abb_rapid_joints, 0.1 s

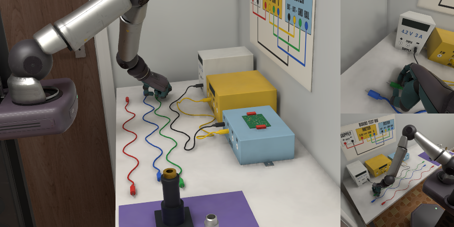R joints -16 63 45 106 52 -43 -25, 411 423 6, -9 42 -90, 100 3 -8, 12, tips 17 28 106, 17 66 108, 6 43 74, -10 40 66, -21 39 60. Torso joints 684. Base. Camera 343 -1234 608, 6 92 -38, 99 -10 -7
MoveAbsJ [-15.8,63.5,44.7,106.3,52.0,-43.1,-25.4], vmax, fine, tool0;
g_MoveTo 12.0;
Set_thumb [17.4,27.6,106.1];
Set_index [17.4,66.1,107.6];
Set_middle [6.0,43.2,73.8];
Set_ring [-9.8,39.9,65.8];
Set_little [-21.4,38.9,59.5];
Set_torso [684.0];
Set_base [0.0,0.0,0.0];

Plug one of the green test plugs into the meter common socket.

MoveAbsJ [-17.3,66.0,43.8,107.0,44.8,-48.3,-20.3], vmax, fine, tool0;
g_MoveTo 12.5;
Set_thumb [17.0,26.8,106.6];
Set_index [17.4,65.9,107.6];
Set_middle [5.7,43.5,73.9];
Set_ring [-9.9,40.0,65.5];
Set_little [-21.2,38.9,60.0];
Set_base [-0.1,-0.1,0.0];
